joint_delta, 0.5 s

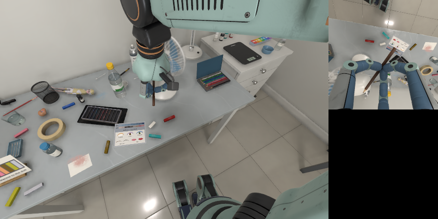R joints -30 -6 102 -6 69 -54, 351 183 299, 7 4 -100, 8 100 4, 2, tips 0 -12 131, 4 5 133, -6 5 133. Torso joints 147. Base. Head -10 56. Camera 53 197 635, 55 -10 -83, -17 -98 0

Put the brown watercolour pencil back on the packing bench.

R498500500499500502499t500511493i485489485m516489484 B461414457
